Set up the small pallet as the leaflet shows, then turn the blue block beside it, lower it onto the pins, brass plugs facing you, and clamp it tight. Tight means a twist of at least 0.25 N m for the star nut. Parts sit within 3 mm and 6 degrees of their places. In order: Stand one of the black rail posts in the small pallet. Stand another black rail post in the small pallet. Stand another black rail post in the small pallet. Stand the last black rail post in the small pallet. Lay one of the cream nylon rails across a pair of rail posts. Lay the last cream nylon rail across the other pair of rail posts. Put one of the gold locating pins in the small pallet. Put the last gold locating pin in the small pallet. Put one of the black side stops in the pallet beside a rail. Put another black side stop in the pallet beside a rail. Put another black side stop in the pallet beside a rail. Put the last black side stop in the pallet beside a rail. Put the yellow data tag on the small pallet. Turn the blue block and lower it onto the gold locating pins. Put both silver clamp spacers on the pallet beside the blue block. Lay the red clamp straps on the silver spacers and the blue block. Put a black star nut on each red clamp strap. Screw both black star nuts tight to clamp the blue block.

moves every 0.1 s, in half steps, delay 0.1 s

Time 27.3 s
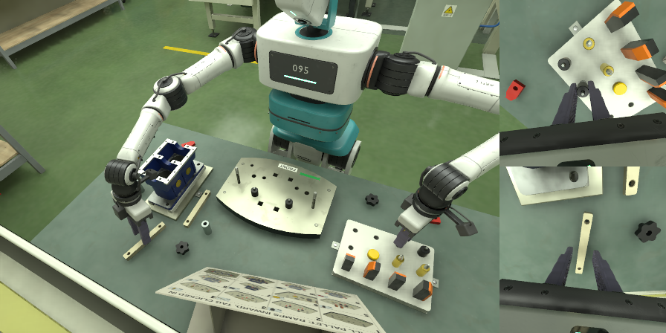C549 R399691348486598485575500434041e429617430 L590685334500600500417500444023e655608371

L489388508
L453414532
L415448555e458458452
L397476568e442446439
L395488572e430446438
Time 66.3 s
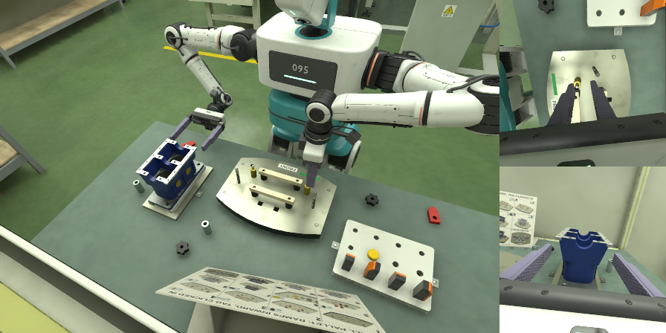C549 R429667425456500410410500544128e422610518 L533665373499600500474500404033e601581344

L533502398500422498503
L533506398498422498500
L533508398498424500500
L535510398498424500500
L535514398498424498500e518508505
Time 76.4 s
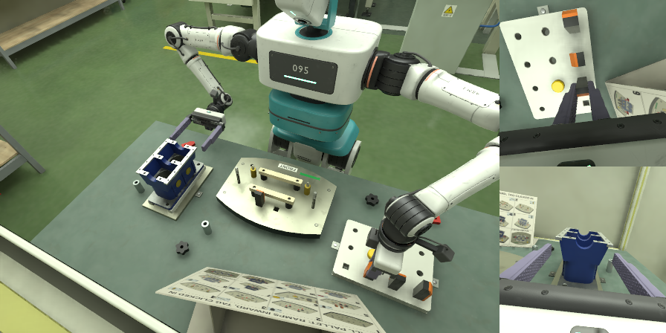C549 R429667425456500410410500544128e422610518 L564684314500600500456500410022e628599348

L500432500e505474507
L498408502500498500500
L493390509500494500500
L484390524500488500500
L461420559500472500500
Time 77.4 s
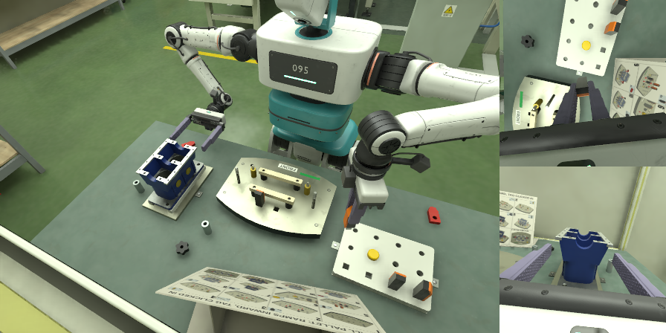C549 R429667425456500410410500544128e422610518 L550652335501600499493499400022e622584349

L426494611502442502500
L426496611502442500500e409452497
L425496613502444500500e398446508
L425494613502444502500e394446519
L425494613500442502500
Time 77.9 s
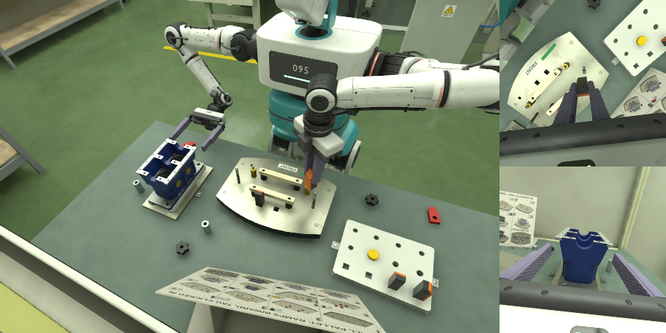C549 R429667425456500410410500544128e422610518 L528650369501600500551499414022e599571348

L425498613502442502500
L426510611502444502500
L431526601502448502500
L455568564502468502500
L483604522502488502500
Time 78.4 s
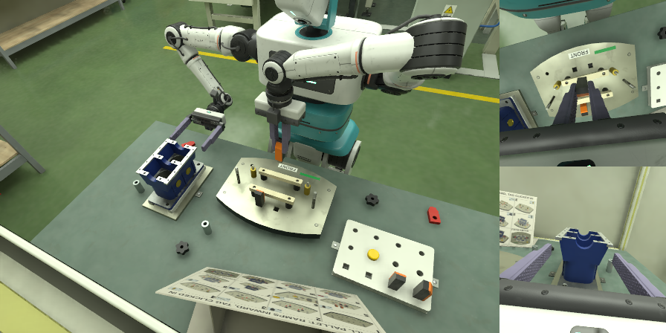C549 R429667425456500410410500544128e422610518 L511652396501600499585499448022e567560360

L498594502
L498562500
L498530502
Le495498503
hold
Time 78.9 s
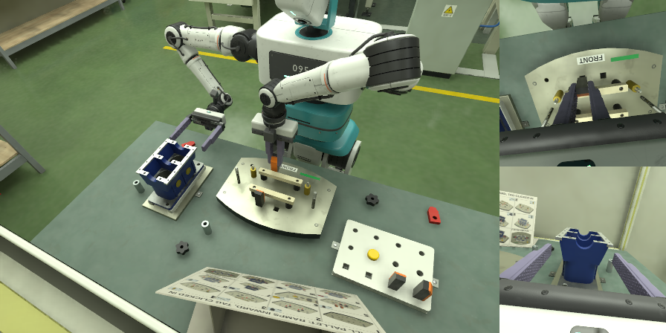C549 R429667425456500410410500544128e422610518 L507673401500600500590500456022e556566360

hold
L500506500
L500514500
L500520500
L500524502
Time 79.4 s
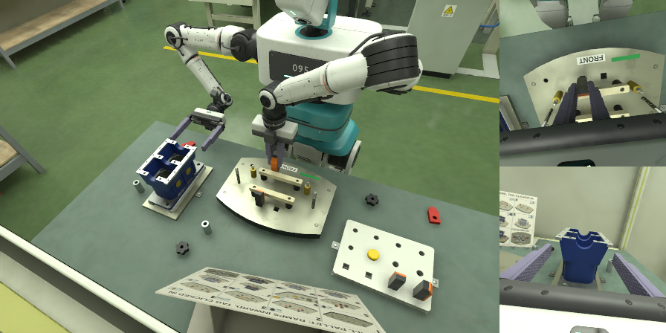C549 R429667425456500410410500544128e422610518 L507674401500600500590500456022e556566361

L500522500
L500514500
L500506500
hold
hold
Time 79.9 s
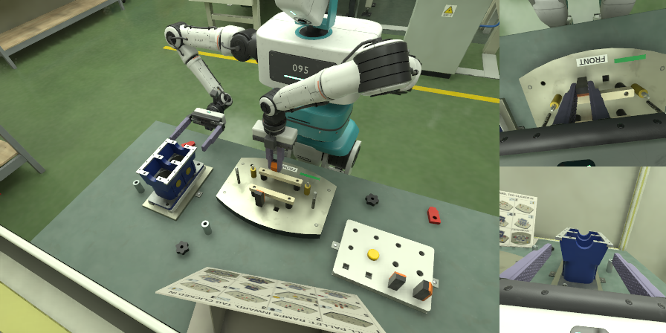C549 R429667425456500410410500544128e422610518 L507679401500600500590500456022e553569361

L500502500500502500513
hold
hold
hold
hold
hold
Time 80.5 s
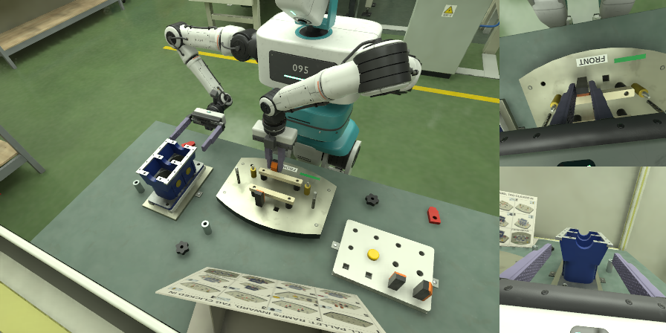C549 R429667425456500410410500544128e422610518 L507679401500600500590500455035e553569361

L502496500
L500480500
L503460496
L515440480
L530434460500500500504
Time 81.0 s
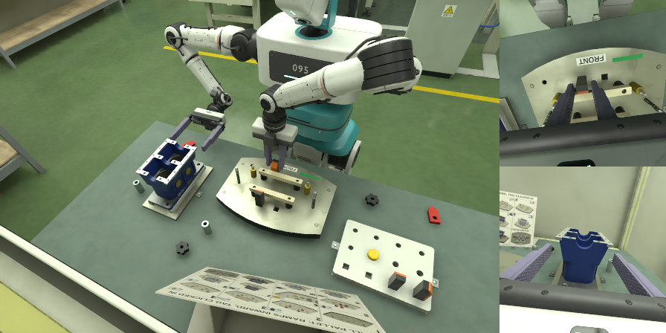C549 R429667425456500410410500544128e422610518 L507675401500600500590500455035e555567360

L550452432
L567478411500500498506
L575492400
L577500400e618516476
L577502400
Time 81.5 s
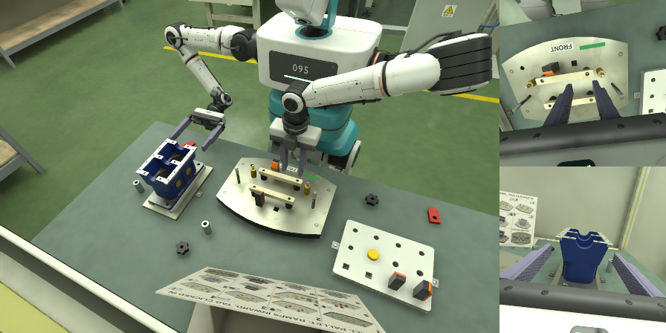C549 R429667425457500410410500543128e422610518 L521664381500600500590500456041e583565351

L575502400
L575502398
L577502398e603552501
L577502398e596562504
L575504398e584564508
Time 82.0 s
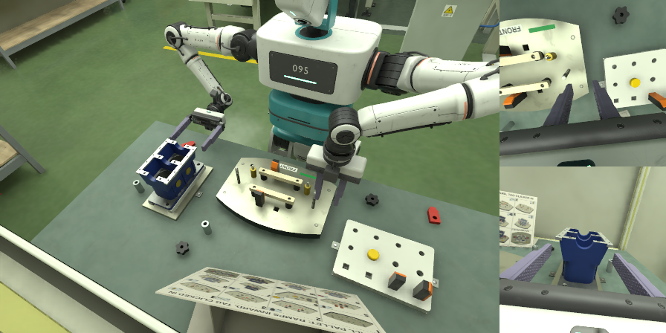C549 R429667425457500410410500543128e422610518 L542665354499600501590501455041e615576349

L575504398e570548516
L577504398498498498503e554536518
L575502396e542540514
L575506396e531534510
L575514400e517522506
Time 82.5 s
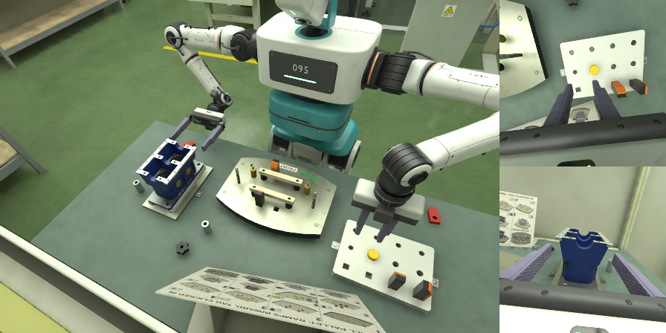C549 R429667425456500410410500544128e422610518 L561665329499600501590501456041e633590353

L568520409e510514503
L543530439
L518536472
L503524490
L501508496
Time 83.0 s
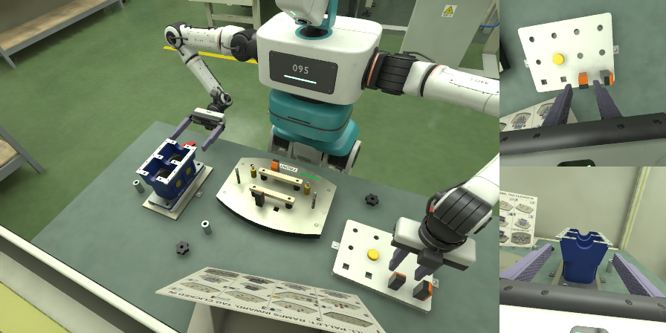C549 R429667425456500410410500544128e422610518 L577672308500600501590501456044e635594354

hold
hold
L500510500
L500522502
L500538502
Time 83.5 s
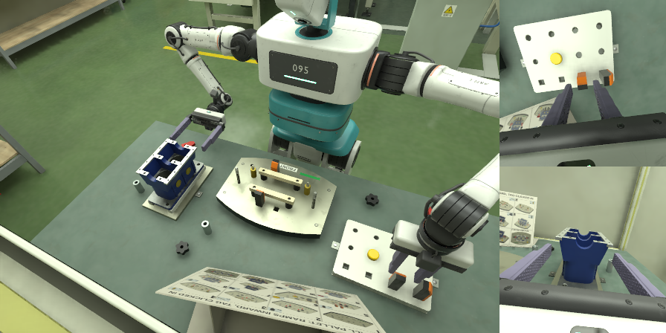C549 R429667425456500410410500544128e422610518 L578673307500600500590500456044e635595353

L500546500
L500540500
L500528500500500502460e500514498
L500514500500500502460e500514498
L500504500500500500460
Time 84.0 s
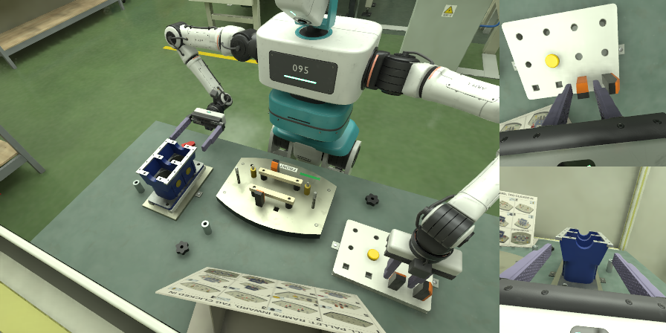C549 R429667425456500410410500544128e422610518 L577684307500600500590500456044e635598352

hold
L500500500500500500475
hold
L500496500
L500482500
L496462501
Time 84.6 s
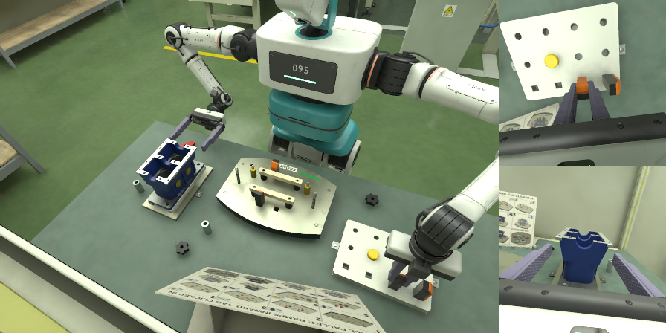C549 R429667425456500410410500544128e422610518 L578684307500600501590500456022e635599352

L477446517
L454442536
L427452558
L408466576
L398476580500500500500e443470474
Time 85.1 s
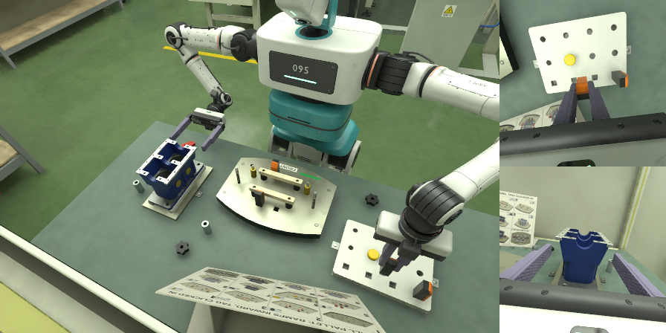C549 R429667425456500410410500544128e422610518 L568672315500600500590500456022e633595352

L397482582e431468472
L397484584e425466475
L397486582
L397484582
L397484582
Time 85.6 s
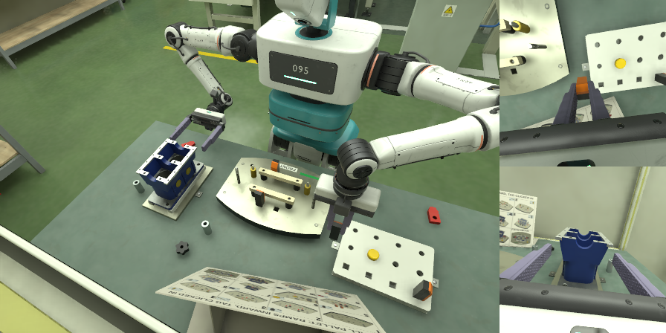C549 R429667425456500410410500544128e422610518 L540667338501600500590499456022e613587345

L397486582
L397492582e389478500
L400504579e388484508
L413518570
L448534541
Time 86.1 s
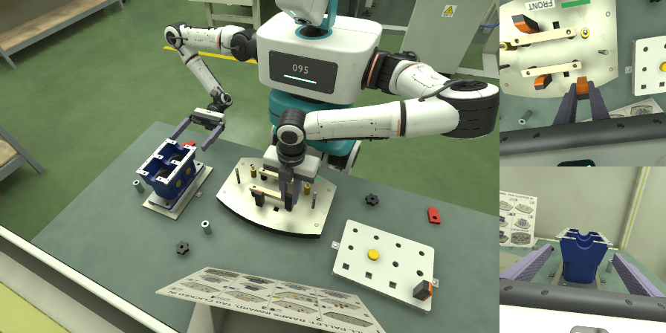C549 R429667425456500410410500544128e422610518 L515665358501600500590499456022e583581344

L482540512
L500526498
L502508498
hold
hold
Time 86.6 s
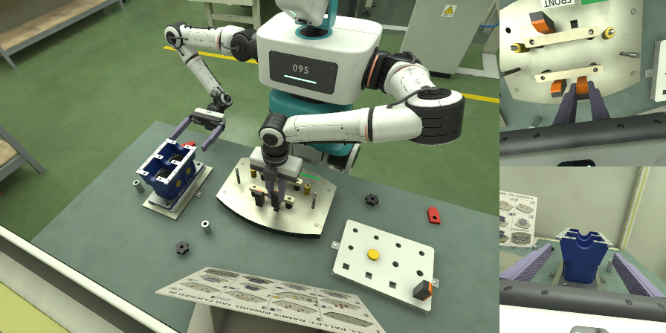C549 R429667424456500410410500544128e422610518 L505673366500600500590500456022e574584344

L500506498
L500514498
L500520500
L500522500
L500522500
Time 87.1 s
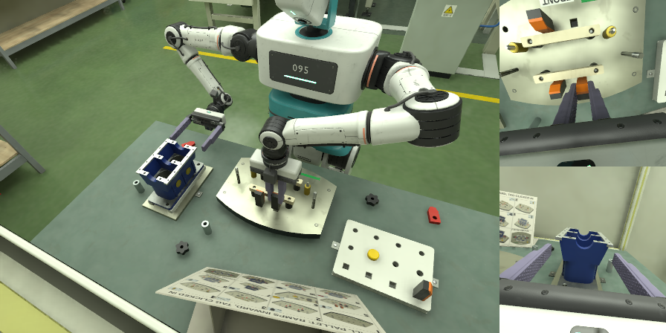C549 R429667425456500410410500544128e422610518 L505675366500600500590500456022e574586344

L500516500
L500508500
hold
hold
L500502500500500500513
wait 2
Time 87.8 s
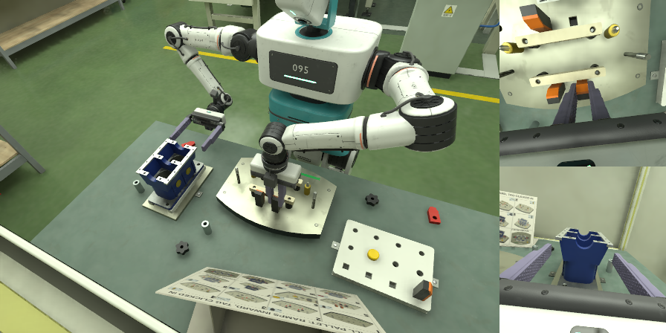C549 R429667425456500410410500544128e422610518 L505679366500600500590500456022e573588343

hold
hold
L500500500
L500488500
L500470500
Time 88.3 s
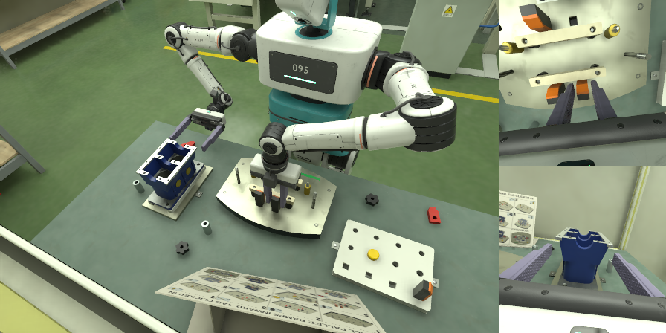C549 R429667425456500410410500544128e422610518 L505679366500600500590500456035e573588343

L514454490500506500500
L534442473500518500500
L561448454500532500505
L584470437500544500500
L597492427500550500506e611508498
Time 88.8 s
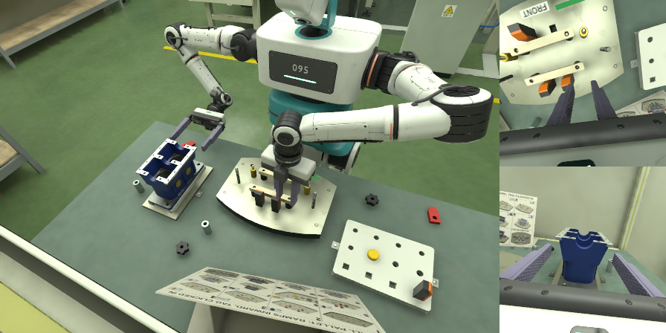C549 R429667425456500410410500544128e422610518 L512667360500600500583500445035e584583343

L600500423500552498500
L600502425500554498500
L600504425500554498500
L601506426500552498500
L600504423498552500500
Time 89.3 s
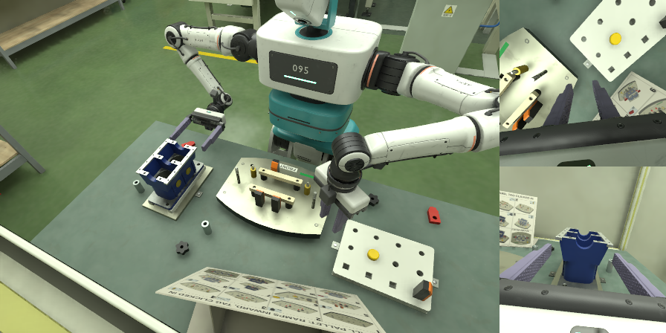C549 R429667425457500410410500543128e422610518 L540667340499600500547501412041e614589344

L600504425498554500500e572520531
L600504423498554498500
L598504425500552498503
L600506425500552498500
L598508425498552500500
